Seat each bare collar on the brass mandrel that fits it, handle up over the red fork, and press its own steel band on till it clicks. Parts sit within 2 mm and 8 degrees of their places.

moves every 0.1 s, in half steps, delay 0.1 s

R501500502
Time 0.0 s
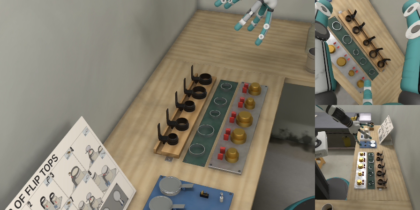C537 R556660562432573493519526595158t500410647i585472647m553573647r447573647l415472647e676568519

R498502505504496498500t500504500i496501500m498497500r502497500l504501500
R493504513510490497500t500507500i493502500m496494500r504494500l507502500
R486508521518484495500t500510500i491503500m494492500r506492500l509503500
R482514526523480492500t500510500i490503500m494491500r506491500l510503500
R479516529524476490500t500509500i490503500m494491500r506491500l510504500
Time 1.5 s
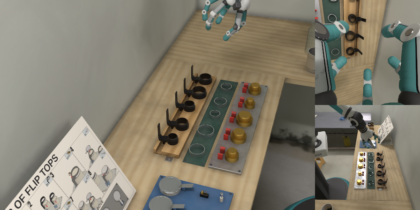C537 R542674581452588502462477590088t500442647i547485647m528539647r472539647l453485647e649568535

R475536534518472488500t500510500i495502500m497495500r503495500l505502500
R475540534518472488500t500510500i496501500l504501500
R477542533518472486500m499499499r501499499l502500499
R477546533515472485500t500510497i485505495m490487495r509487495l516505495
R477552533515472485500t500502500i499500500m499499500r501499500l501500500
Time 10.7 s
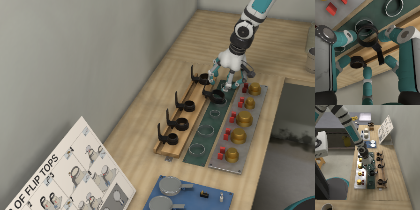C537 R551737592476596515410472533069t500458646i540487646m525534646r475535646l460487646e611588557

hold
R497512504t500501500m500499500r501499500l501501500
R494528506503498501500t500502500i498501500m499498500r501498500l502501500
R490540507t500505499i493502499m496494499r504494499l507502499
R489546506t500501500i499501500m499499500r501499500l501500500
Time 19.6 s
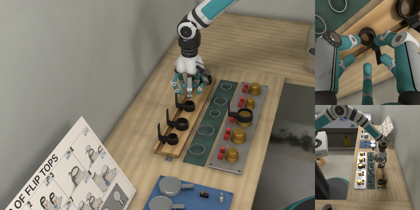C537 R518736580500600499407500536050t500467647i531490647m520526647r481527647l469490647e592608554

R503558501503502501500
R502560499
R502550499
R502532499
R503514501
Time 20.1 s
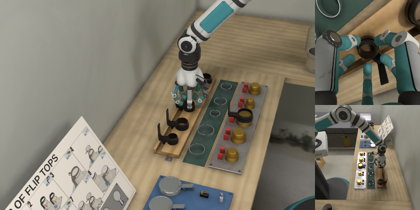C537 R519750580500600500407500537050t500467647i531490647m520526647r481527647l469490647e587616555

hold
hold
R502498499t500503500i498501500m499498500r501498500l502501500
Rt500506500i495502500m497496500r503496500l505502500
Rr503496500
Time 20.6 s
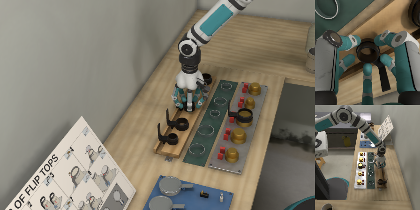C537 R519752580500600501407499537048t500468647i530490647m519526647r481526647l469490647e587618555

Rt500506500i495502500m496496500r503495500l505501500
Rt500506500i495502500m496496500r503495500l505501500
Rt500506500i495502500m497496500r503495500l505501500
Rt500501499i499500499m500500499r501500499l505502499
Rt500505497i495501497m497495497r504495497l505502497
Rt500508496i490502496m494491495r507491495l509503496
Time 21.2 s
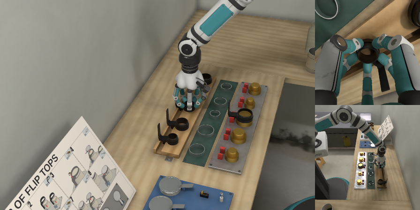C537 R519752580500600501407499537038t500475648i525492647m516522647r484522648l475492647e587618555

Rt500511495i486504494m490487493r509488493l512504494
Rt500507497i491503496m493491495r507491495l508502496
Rt500507497m493492496
Rr507492496
Ri491502496
hold
R502496499
R502480499
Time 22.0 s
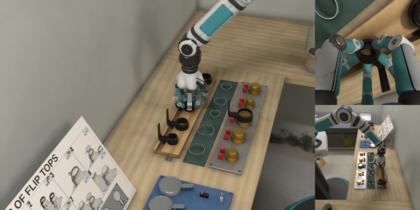C537 R519753580500600501407499537036t500476647i524493646m516521647r484521647l476492646e587618555

R502460499
R503436494m492493496r508492496l508502497
R509422484
R521420462
R531432438
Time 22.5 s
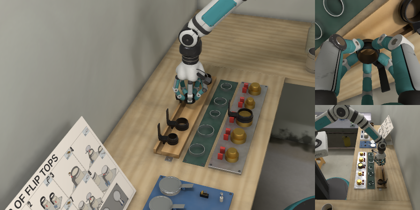C537 R519740579499600501407499537036t500476647i524493646m516521647r484521647l476492646e591609553

R537452421
R542472412t500508496i489503495m491491494r510491494l510502495
R544488409t500509496m490491494
R545496406500498500500l510503495
R545498406
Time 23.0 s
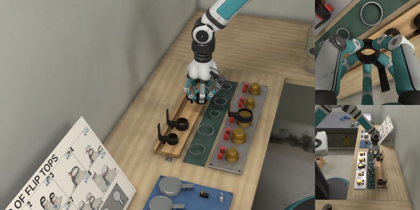C537 R529729558499600501407499537036t500476647i524493646m516521647r484521647l476492646e599594542

R545498406
R544500409
R544500409
R544506409i488503495m489491494r511491493
R543514411498498501500t500509496r512490493l511503495
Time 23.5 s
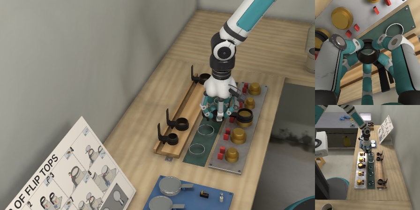C537 R541730533499600501407499536036t500476647i524493646m516521647r484521647l476492646e605587529

R540530422
R532544437
R520548465
R507540487
R502522499
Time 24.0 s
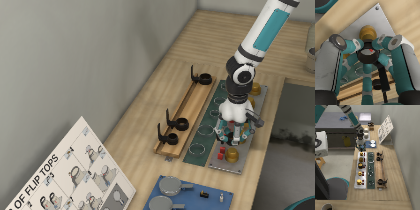C537 R550739514499600501406498535036t500476647i524493646m516521647r484521647l476493646e603589520

hold
hold
hold
hold
R502514504498500501500
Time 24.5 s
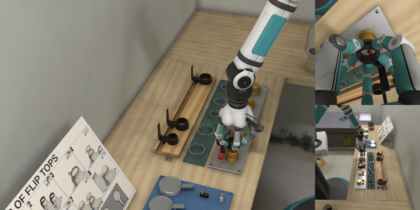C537 R550742513499600501406499535036t500476647i524493646m516521647r484521647l476493646e601591520

R503530505m488491493r513491493
R503532505
R501526502
R503522501
R503520501t500507498i491502496m491493496r509492495l508502497
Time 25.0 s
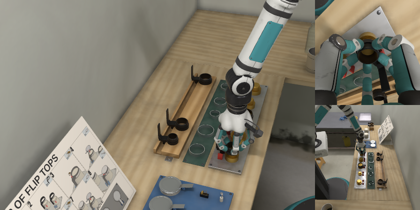C537 R549748514499600500406499535036t500476647i524493646m516521647r484521647l476493646e597595520

R501510502t500502499i497501499m497498499r504498499l503501499
Rt500499500i501500500m501500500r500501500l499500500
Rm501501500
Rt500499500i501500500r499501500l499500500
Rm501501500
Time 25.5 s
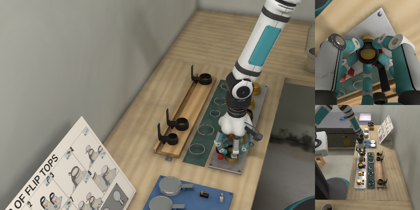C537 R550751514498600500406498535038t500474647i526493647m517522647r484522647l475492646e596597519

Rt500497500i503499500m502502500r498502500l497499500
Rt500493500i506498500m503504500r497504500l494498500
Rt500492500i505498500m502503500
Rt500496500i503498500r499502500l497499500
Rl499499500
hold
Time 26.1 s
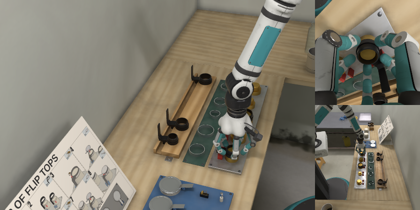C537 R550751514498600500406498535050t500467647i531490647m520526647r481526647l469490646e596597519

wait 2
R503476501t500499500i501500500m500501500r499501500l499500501
R499450503t500502500i498501500m498499500r501499500l501500501
R489428508t500504499i496501499m497496498r503496498l504501499
R472420515t500507497i491503496m494492496r507491496l509503496
R440438527t500501499i498500499m499498499r502498499l503501499
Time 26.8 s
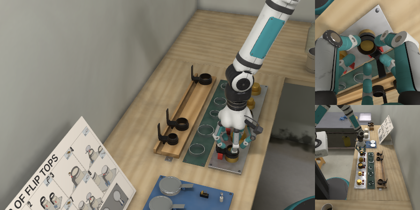C537 R548742514498600500406498535047t500469647i530491647m518525647r481525647l470490647e601591520

R414464539t500499501i501499501m501502501r499502501l499500501
R404486545l496499502
R402494545
R401498544
R401498544500500500500
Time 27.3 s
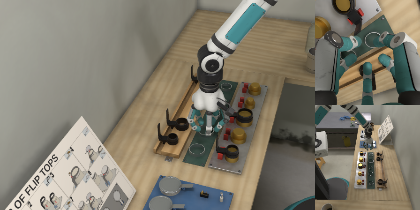C537 R526733524499600500406499535044t500470647i528490646m517524646r483524646l472491647e597595526

R405498544
R414502539
R442512527
R469520514
R489514506
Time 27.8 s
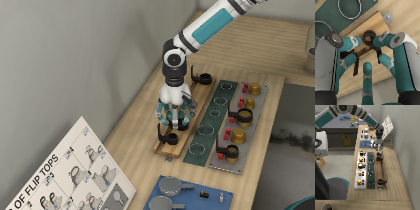C537 R503734533500600500406500535045t500470647i528490647m518525646r482524647l471491647e585611530

R499504503
hold
R503498501500500500500
hold
hold
R502520504
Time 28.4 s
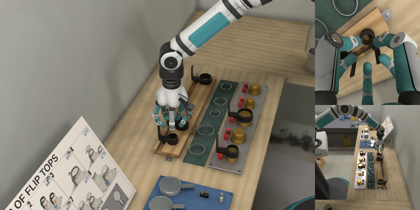C537 R501736534499600500406499535045t500470647i528490647m518525646r482524647l471491647e584613531

R502542504500502500500
R501558502
R501560502500502500500
R503550501
R503534501
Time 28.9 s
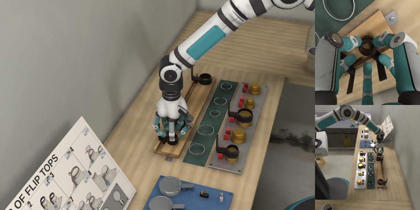C537 R501749534500600500407500536045t500470647i528490647m518525646r482524647l471491647e581621531

R503516501
hold
hold
Rt500502500i498501500m500499500r501499500l502500500
Rt500506500i495502500m498496500r503496500l505501500
hold
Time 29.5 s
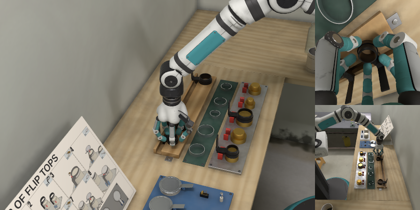C537 R501753534500600500407500537044t500471647i528491647m518524646r483524647l472491647e579624531

Rt500506500i495502500m497496500r503496500l505502500
Rt500506500i495502500m500501500r500499500l505502500
Rt500501500i495502500m500501500l505502500
Ri499500500l505502500
Rt500503498i496501498m497497499r504496498l503501498
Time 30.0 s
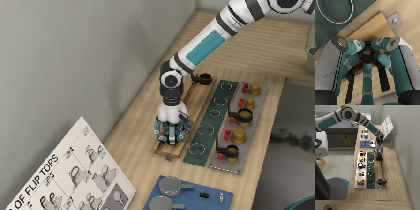C537 R501753534500600500407500537036t500477647i522493647m516522647r484521647l478493647e579624531

Rt500507497i492502496m494492497r506492496l508502496
Rt500510496i487504493m492489494r509488494l512504493
Rt500509496i487504493m491489494
Rm491490494
hold
hold
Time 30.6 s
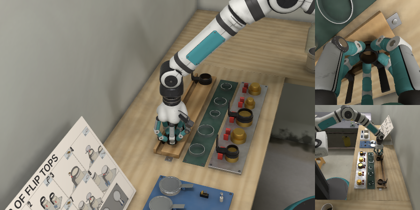C537 R501753534500600500407500536032t500480646i521493646m516520646r484520647l480493646e579624531

R501480502
R504456503i488504494r510490493
R510430506
R523416513
R543418529
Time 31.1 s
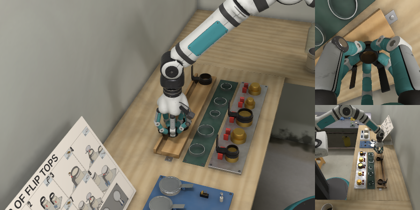C537 R502745535500600500407500536032t500480646i521494646m516520646r484520647l480493646e582618531

R564434543m490491494r511491494l510504495
R580458553500498500500
R589476557
R593490559
R594496561
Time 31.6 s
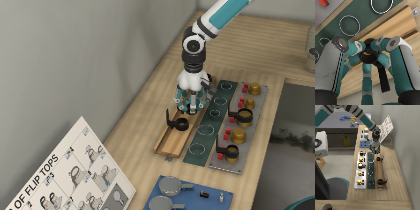C537 R521730547499600500407499536032t500480646i521494646m516521646r484520647l480493646e595598536

R594500561
R593498559502498499500
R593498559
R593498559
R593500559500500500500
